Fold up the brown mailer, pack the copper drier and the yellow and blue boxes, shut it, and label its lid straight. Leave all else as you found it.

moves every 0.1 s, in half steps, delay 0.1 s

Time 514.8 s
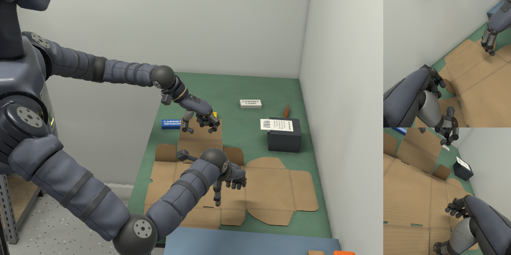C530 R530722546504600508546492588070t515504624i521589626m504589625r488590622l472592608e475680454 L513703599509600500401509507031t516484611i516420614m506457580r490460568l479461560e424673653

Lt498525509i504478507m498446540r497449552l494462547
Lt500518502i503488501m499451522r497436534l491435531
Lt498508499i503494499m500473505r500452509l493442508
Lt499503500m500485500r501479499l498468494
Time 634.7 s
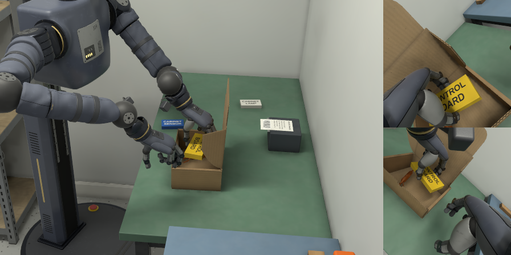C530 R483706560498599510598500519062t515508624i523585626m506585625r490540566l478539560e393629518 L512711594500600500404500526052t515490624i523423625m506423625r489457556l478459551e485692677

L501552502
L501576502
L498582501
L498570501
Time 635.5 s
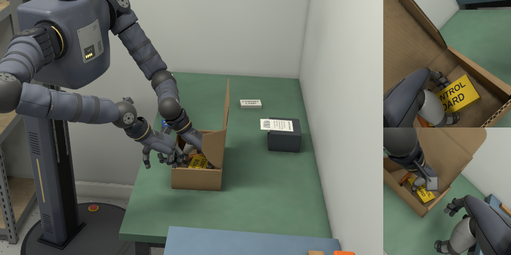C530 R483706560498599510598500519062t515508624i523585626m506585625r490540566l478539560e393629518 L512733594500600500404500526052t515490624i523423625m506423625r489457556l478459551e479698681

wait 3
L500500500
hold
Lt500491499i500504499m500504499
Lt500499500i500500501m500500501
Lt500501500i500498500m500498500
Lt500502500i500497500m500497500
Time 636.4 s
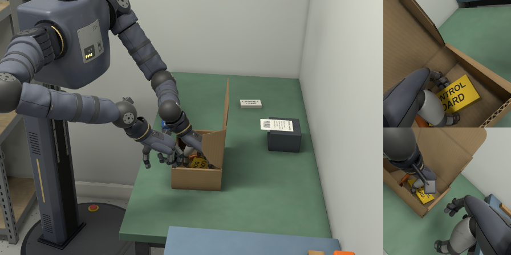C530 R483706560498599510598500519062t515508624i523585626m506585625r490540566l478539560e393629518 L512735594500600500404500526055t515492624i524422626m506422626r489457556l478459551e479698681

Lt500503500i500496499m500496499
Lt500506500i500492500m500492500r500501502l500500502
Lt500503500m500493500r501504503l500501504
Lt500499500r500501505l500501503
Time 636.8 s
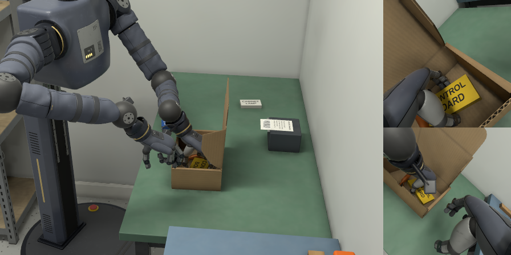C530 R483706560498599510598500519062t515508624i523585626m506585625r490540566l478539560e393629518 L512735594500600500404500526065t515496624i524416625m506416626r490457557l478459552e479698681

Lr500501503l501502505
Lr500499505l501500503
hold
Ll500500502
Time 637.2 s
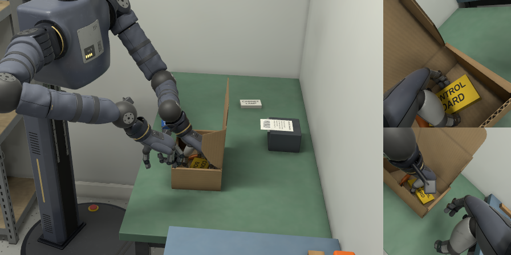C530 R483706560498599510598500519062t515508624i523585626m506585625r490540566l478539560e393629518 L512735594500600500404500526066t515494624i523413626m506413626r490459562l478460557e479698681

L500476500r500500502
L500434500
L500402500
L498394501r500501501l501500501
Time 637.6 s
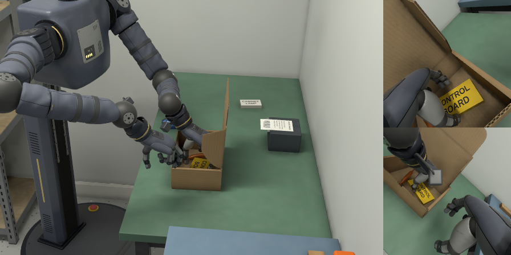C530 R483706560498599510598500519062t515508624i523585626m506585625r490540566l478539560e393629518 L512726594500600500404500526066t515494624i523413626m506413626r490459565l478460559e480697681

L500416500e524472482
L500460500r500501501
hold
hold
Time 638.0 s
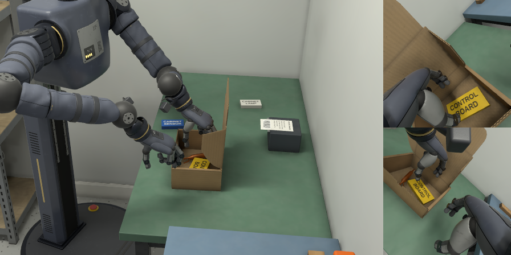C530 R483706560498599510598500519062t515508624i523585626m506585625r490540566l478539560e393629518 L512712595500600500404500526066t515494624i523413626m506413626r490460566l479460560e485692677

L500500500
R502500499 L502500499
R506500498 L505500497 B498500499
R509500496 L509500496 B495500499
R513500494 L514498496 B492500500
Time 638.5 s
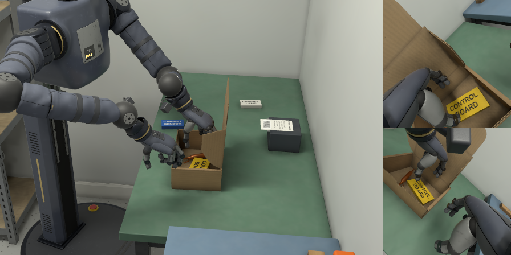C530 R484706560498599510598500519062t515508624i523585626m506585625r490540566l478539560e393629518 L512712594500600500404500527066t515494624i523413626m506413626r490460566l479460560e484692677

R517498493 L517498493 B490500500
R522498493e524492503 L521500491 B488500500
R525500491 L524500489 B486500500
R526500488 L527500489 B485500500
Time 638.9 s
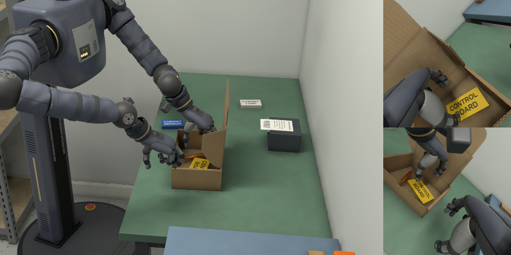C530 R484706560498599510598500518062t515508624i523585626m506585625r490540566l478539560e393628520 L512712594500600500404500527066t515494624i523413626m506413626r490460566l479460560e482690677

R526498488 L527498489 B485500500
R526498488 L527498489 B485500500
R527500489 L527498489 B486500500
R525500491 L524500489 B487500500
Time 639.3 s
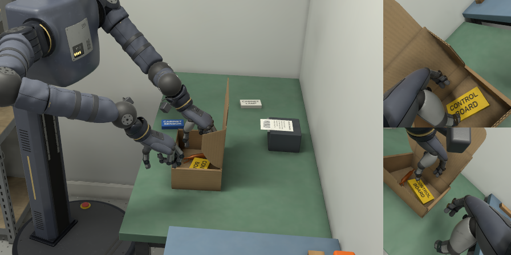C530 R483706560498599510598500519062t515508624i523585626m506585625r490540566l478539560e392628524 L512712594500600500404500527066t515494624i523413626m506413626r490460566l479460560e477688678

R522500493 L521500491 B488500501
R519500492 L519500492 B490500501
R513500494 L514500496 B492500500
R509500496 L509500496 B495500500
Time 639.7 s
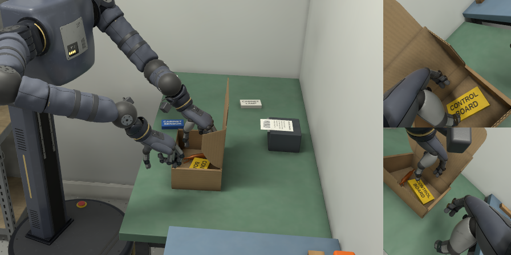C530 R483706560498599510598500519062t515508624i523585626m506585625r490540566l478539560e391628526 L512712594500600500404500526066t515494624i523413626m506413626r490460566l479460560e473686678

B497500500
L502500499
hold
hold
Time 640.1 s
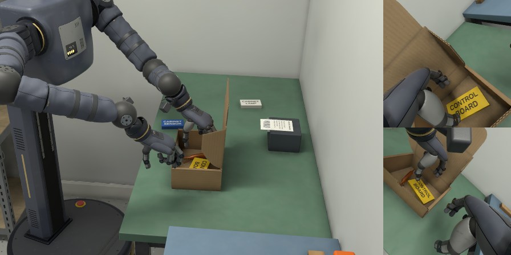C530 R483706560498599510598500519062t515508624i523585626m506585625r490540566l478539560e390628527 L512712594500600500404500526066t515494624i523413626m506413626r490460566l479460560e472685678

L489500534500516500500t500504500i500496500m500496500
L479500569500530500500
L476502586500536500500
L474500584500538500500
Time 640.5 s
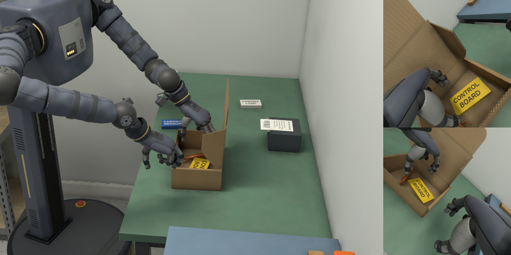C530 R483706560498599510598500519062t515508624i523585626m506585625r490540566l478539560e390628527 L509712604500600500408500540073t515497624i524410626m506409626r490460566l479460560e473689687

L473502583500538500500i500499500
L474502580501536502500
L475502582501536502500e504498603
L475502582500538500500
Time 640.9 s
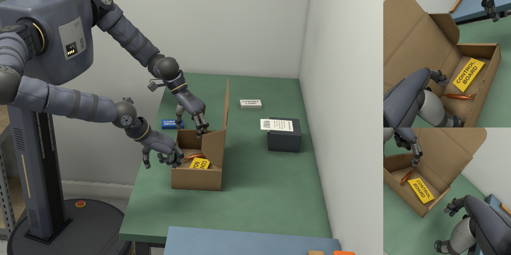C530 R483706560498599510598500519062t515508624i523585626m506585625r490540566l478539560e390628527 L503712621500600500423500563074t515498624i524409626m506409626r490460566l479460560e474693709

L476502583500538500500
L475502582501536502500
L476500579501536502500
L476500579501536502500
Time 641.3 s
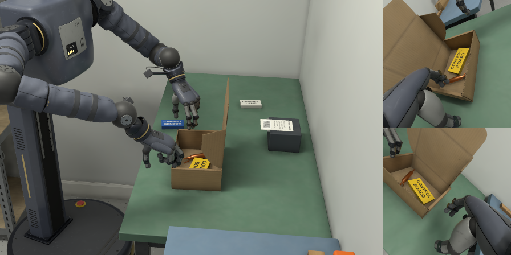C530 R483706560498599510598500519062t515508624i523585626m506585625r490540566l478539560e390628527 L497713639500600500443500582074t515498624i524409626m506409626r490460566l479460560e473691732

L475502582501536502500
L475502582500536500500
L475502582500536500500
L475502582501538502500
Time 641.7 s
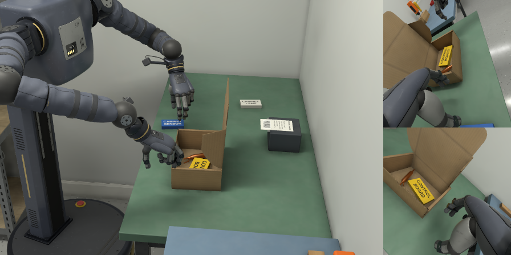C530 R483706560498599510598500519062t515508624i523585626m506585625r490540566l478539560e390628527 L492713656501600500468500595074t515498624i524409626m506409626r490460566l479460560e468682753

L476504579501536502500
L478512572501532502500
L488548544498520501500
L496580515
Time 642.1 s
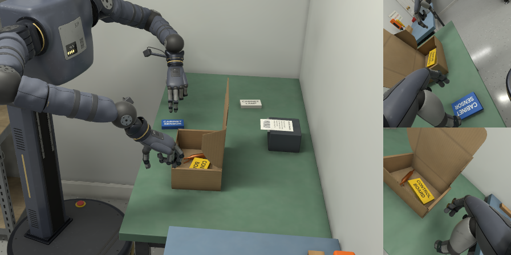C530 R483706560498599510598500519062t515508624i523585626m506585625r490540566l478539560e390628527 L487715672501600500492500600074t515498624i524409626m506409626r490460566l479460560e462668770

L498562501501502502500
hold
hold
hold
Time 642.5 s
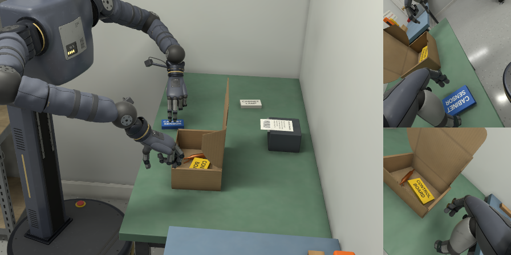C530 R483706560498599510598500519062t515508624i523585626m506585625r490540566l478539560e390628527 L487726673499600500494500600074t515498624i524409626m506409626r490460566l479460560e460671771

hold
hold
hold
hold
hold
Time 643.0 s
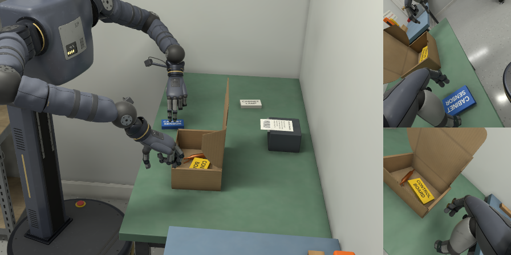C530 R483706560498599510598500519062t515508624i523585626m506585625r490540566l478539560e390628527 L487725673500600500494500600074t515498624i524409626m506409626r490460566l479460560e460671771

L503530501t500494500i500504500m500505500
L506556501
L504554499m500505500
L500534500t500495500i500504500m500505500
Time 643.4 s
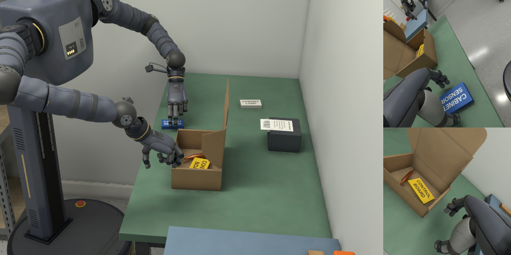C530 R483706560498599510598500519062t515508624i523585626m506585625r490540566l478539560e390628527 L488733673499600500494500600066t515493624i524412626m506413626r490460566l479460560e459673770

L500516500t500495500i500504500m500505500
Li500504500m500505500
Lt500496500i500504500m500505500
Lt500496500i500504500m500505500
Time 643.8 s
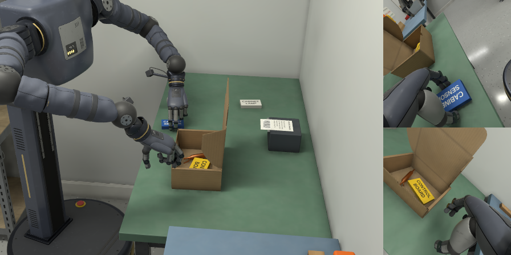C530 R483706560498599510598500519062t515508624i523585626m506585625r490540566l478539560e390628527 L488736673500600500494500600056t515488624i523416626m506419626r490460566l479460560e458675769

Lt500496500i500505500m500505500
Lt500496500i500505500m500505500
Lt500501500i500505500m500501500
Li500505500
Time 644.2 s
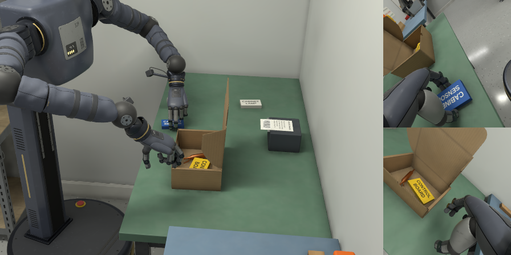C530 R483706560498599510598500519062t515508624i523585626m506585625r490540566l478539560e390628527 L488736673500600500494500600048t516485624i523422626m506423626r490460566l479460560e458675769

Li500506500
Lt500493500i500502500m500504499
Lt501485498i500503499m500507498r500500497l500500498
Lt501479497i499506499m500509498
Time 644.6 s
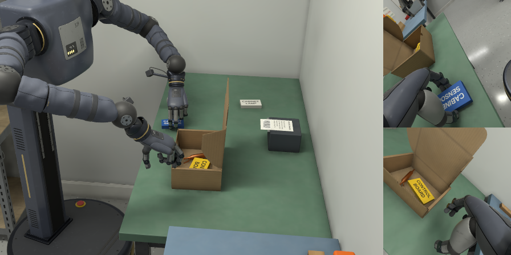C530 R483706560498599510598500519062t515508624i523585626m506585625r490540566l478539560e390628527 L488736673500600500494500600047t515487625i524425626m506424625r490460566l479460560e458675769

Li499507498r500500497l501500497
Li499510498m500510497r500500497
Lr500500497l501500498
Lt501482497r500500497l500500498
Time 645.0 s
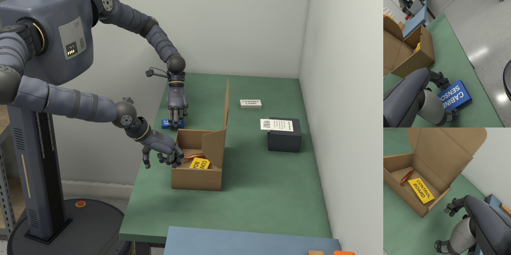C530 R483706560498599510598500519062t515508624i523585626m506585625r490540566l478539560e390628527 L488736673500600500494500600044t515484624i524425625m506425625r490460562l479460556e458675769

hold
Li499509499m500510498r500500497l500500498
hold
L500494500r500499498l500499498
L500470500
L500442500
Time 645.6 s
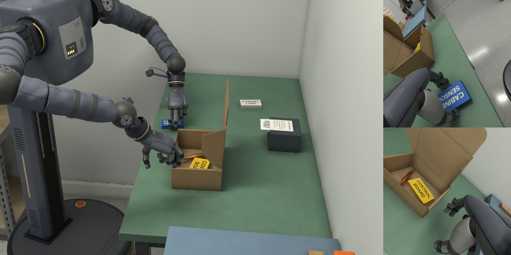C530 R483706560498599510598500519062t515508624i523585626m506585625r490540566l478539560e390628527 L488736673500600500494500600044t515484624i524425626m506425625r491460558l479460553e458675769

L500414500r499499499l500499498
L499400496500498500500
L507414474500494500500
L516442448500488500500r500499499
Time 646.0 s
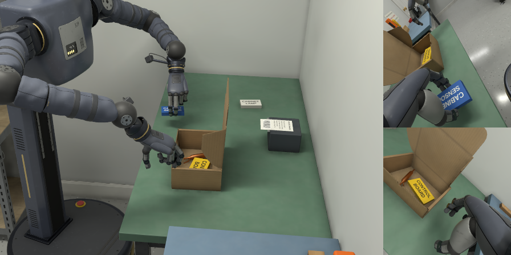C530 R483706560498599510598500519062t515508624i523585626m506585625r490540566l478539560e390628527 L488719673500600500493500600044t515484624i524425626m506425625r490459557l478459551e461669771

L526472420500482500500
L532492400500480500500
L533500391500478500500
L533500391500476500500
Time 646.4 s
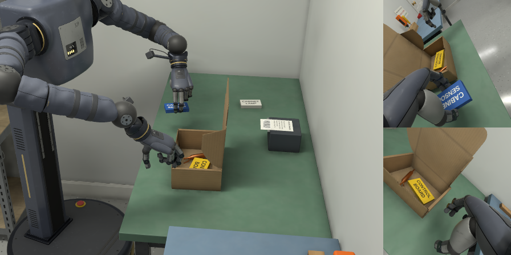C530 R483706560498599510598500519062t515508624i523585626m506585625r490540566l478539560e390628527 L493711657500600500482500598044t515484624i524425626m506425625r490458556l478459551e470678756

L532498392500476500500
L532500392499476498500
L532500392499478498500
L533500394499478498500
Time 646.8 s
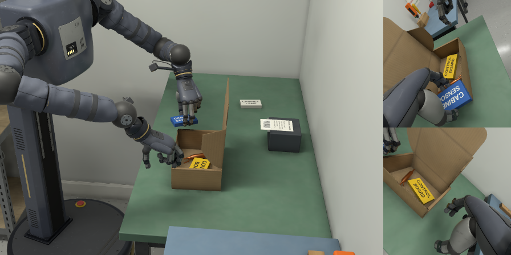C530 R483706560498599510598500519062t515508624i523585626m506585625r490540566l478539560e390628527 L500711634499600500464499593044t515484624i524425626m506425625r490458556l478459551e477686731

L533500394499476498500
L533500394499476498500
L532500392499476498500
L532502400499478498500
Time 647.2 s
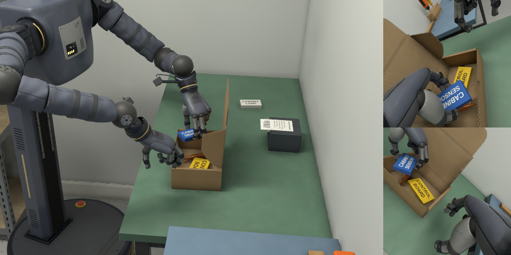C530 R483706560498599510598500519062t515508624i523585626m506585625r490540566l478539560e390628527 L507711610499600500449499586044t515484624i524425626m506425625r490458556l478459551e480686706

L518502437
L508500480499496498500
L502502503
hold
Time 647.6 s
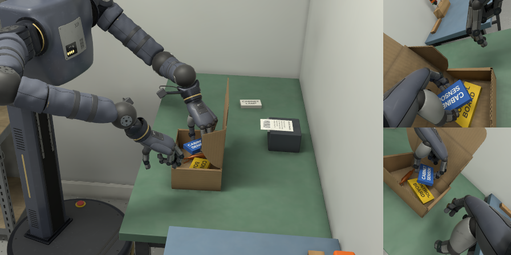C530 R483706560498599510598500519062t515508624i523585626m506585625r490540566l478539560e390628527 L511711596500600501441499580044t515484624i524425626m506425625r490458556l478459551e480683691

hold
hold
hold
hold
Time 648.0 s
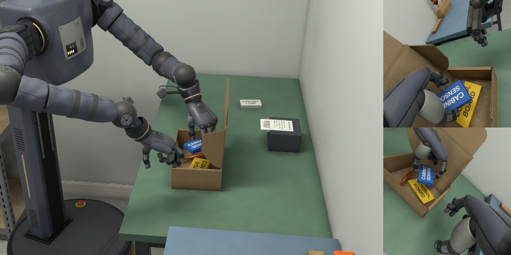C530 R483706560498599510598500519062t515508624i523585626m506585625r490540566l478539560e390628527 L511711596500600500440500580044t515484624i524425626m506425625r490458556l478459551e479684692

L501500502
hold
Lt502482497r500499499
hold
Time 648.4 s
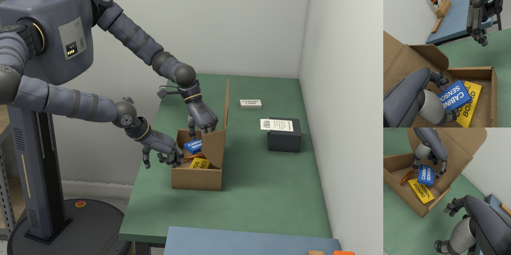C530 R483706560498599510598500519062t515508624i523585626m506585625r490540566l478539560e390628527 L512711597500600500440500580044t515484624i524425626m506425625r490458556l478459551e479684692

L500516500
L498546501
L498566501
L500568500
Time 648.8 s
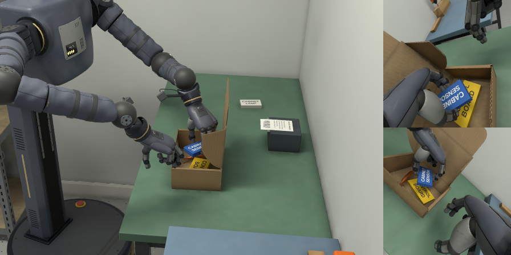C530 R483706560498599510598500519062t515508624i523585626m506585625r490540566l478539560e390628527 L512716597500600500440500580044t516484624i524425626m506425625r490457556l478459551e478685692

L500556500
L500536500
L500522500
L500520500
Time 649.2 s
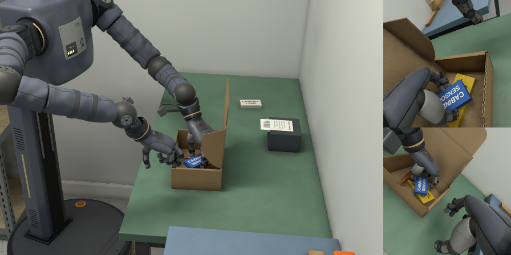C530 R483706560498599510598500519062t515508624i523585626m506585625r490540566l478539560e390628527 L512728597500600500440500580044t516484624i524425626m506425625r490457556l478459551e475689693

L500516500
hold
L498500501
L498500501
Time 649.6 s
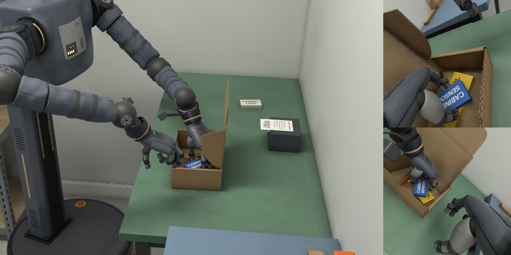C530 R483706560498599510598500519062t515508624i523585626m506585625r490540566l478539560e390628527 L512731596500600500440500580044t516484624i524425626m506425625r490457556l478459551e474690693

hold
hold
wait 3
R506506516506502501500t500510500i500492500m500492500 Lt500491499i500504499m500505499
R511510531513502501500t500513500i500489500m500488500 Lt500501500i500501500m500501500
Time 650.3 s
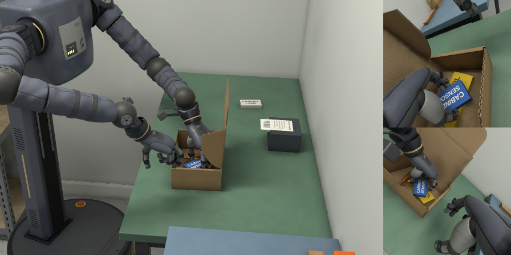C530 R483706561498599511598500518062t515509624i523585626m506585625r490540566l478539560e390628527 L511731597500600500440500580044t516484624i524425626m506425625r490457556l478459551e474690693

R514512539516502502500t500512500i500489500m500488500 Lt500502500i500498500m500499500
R514512539514504503500t500503500i500499500m500499500 L501492502t500502500i500497500m500497500
R511514538514504503500t501514498i500493499m500494499r500500498l501501498 L501452502t500502500i500496500m500496500e518482502
R513512537516504502500t500499500i500499500m500500501r500500501l501500500 L501410504500498500500t500505500i500493500m500492500r500501502l500501501e528470503
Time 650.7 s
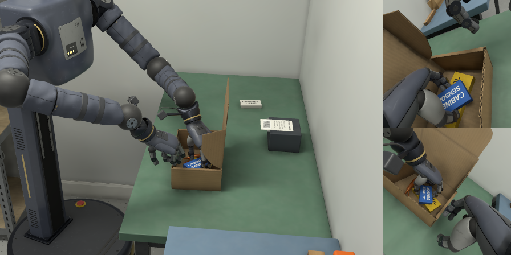C530 R486709569496598521599500516040t515520624i523575626m506575625r490540566l478539560e395631528 L512729597500600500440500580050t516487624i524422626m506423626r490457556l478459551e474690693

R513512537516504502500t501511498i499491499m500492499r500500499l500500499 L499406520500492500500t499503500r500502506l501502505
R512514536513502501500t500496501i500499500m500500501r500500501l500500501 L502426542500484500500m500496500r500501504l500501504
R511514538513502501500 L505454569500474500500i500499500r500501503l500501503
R514512539516504502500e519512507 L507472589499466498500r500501505l500501504
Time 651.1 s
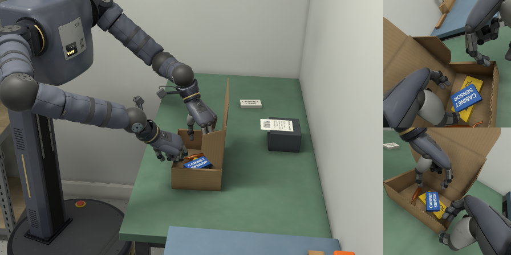C530 R489712577495595532599500514028t515526624i523569625m506570625r490540565l479539559e399634529 L512711603501600499434501575059t516491624i524416626m506416626r490459560l478460555e479686696

R512512540516504502500m500501500e523512509 L505482598499462498500l501501504
R511512534513502501500i500501500 L503482599499460498500r500500504l501500504
R506508520508502502500 L503484599499460498500r500500502
L505484598499460498500
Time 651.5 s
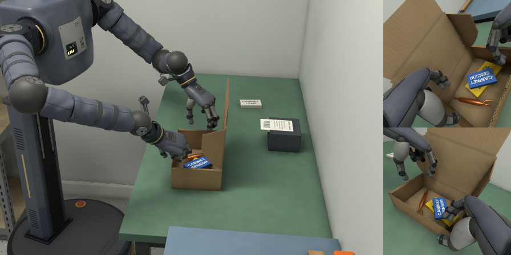C530 R491715586495591541599500512034t515523624i523571625m506571625r490540566l479539560e404637531 L513707624503600498415503553059t515491624i524416626m506416626r490460565l479461559e478689710

L505482598502460499500
L505482598502462499500
L505482598499462498500e493498558
L506484592499464498500e492496553
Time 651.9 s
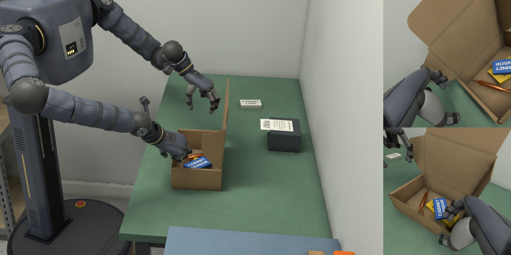C530 R491715586495591542599500511034t515523624i523571625m506571625r490540566l479539560e404638531 L514703645504600499404505527059t515491624i524416626m506416626r490460566l479461559e475691722

L504492557502476499500e494498531
R500500500 L501498519
hold
L501500497
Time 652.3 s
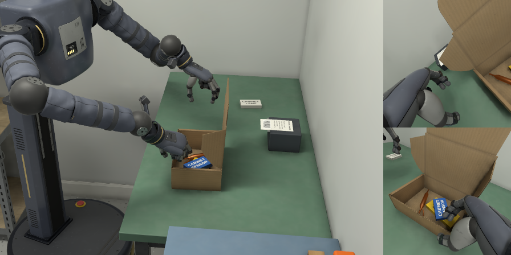C530 R491715586495591542599500511034t515523624i523571625m506571625r490540566l479539560e404638531 L514701655506600499401506512059t515491624i524416626m506416626r490460566l479461559e474690730

hold
hold
R499498503
hold
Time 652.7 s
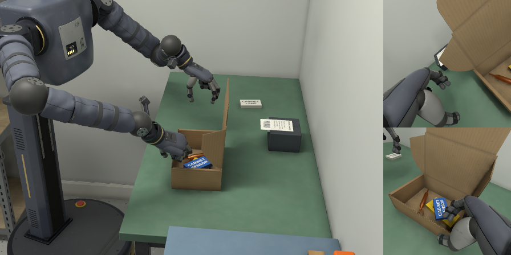C530 R491715586495591542599500511034t515523624i523571625m506571625r490540566l479539560e404638531 L515701655505600500401505513059t515491624i524416626m506416626r490460566l479461559e474690729

hold
hold
R498520501t500505500i500497500m500496500 L535500498498504501500t500496500i500504500m500505500
R498540501i500496500m500495500 L570502497498508501500t500495500i500505500
R500552500t500505500i500496500m500495500 L584502497500508500500m500506500
